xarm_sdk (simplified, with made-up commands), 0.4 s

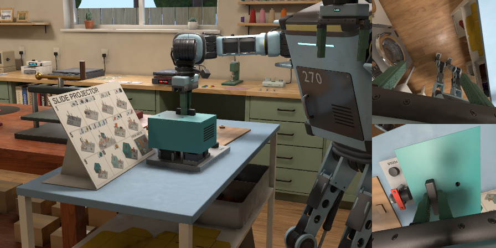R 509 -211 980, -1 0 -100, 78 63 0, 15. L 333 313 1198, 0 0 -100, 15 -99 0, 110. Base. Camera 1175 1206 1282, -42 -88 -22, -90 43 0
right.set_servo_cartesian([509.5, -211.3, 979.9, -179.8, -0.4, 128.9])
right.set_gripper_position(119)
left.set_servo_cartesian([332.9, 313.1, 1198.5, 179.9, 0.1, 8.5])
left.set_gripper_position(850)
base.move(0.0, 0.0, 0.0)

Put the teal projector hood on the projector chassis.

right.set_servo_cartesian([509.3, -211.7, 951.5, -179.9, -0.3, 128.9])
right.set_gripper_position(0)
left.set_servo_cartesian([332.6, 313.3, 1197.9, 179.9, 0.1, 8.5])
